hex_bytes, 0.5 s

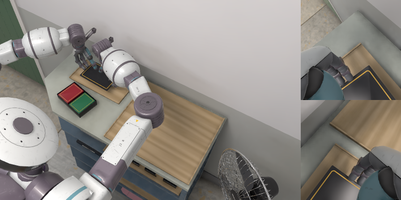R -197 1297 1080, -43 86 28, 76 51 -40, 78, tips 22 10 153, 30 107 155, 6 109 155. L -307 1296 1153, 43 86 -29, 67 -51 -54, 78, tips 21 -10 153, 30 -107 154, 6 -109 155. Base. Camera 2267, 2 81 58, 100 -3 0

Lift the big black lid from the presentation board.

67B7B082780282383C7958008008008008008008027E27FB69E7EE7E97FF7E48397988008008007FF80E8068038227F1800800800
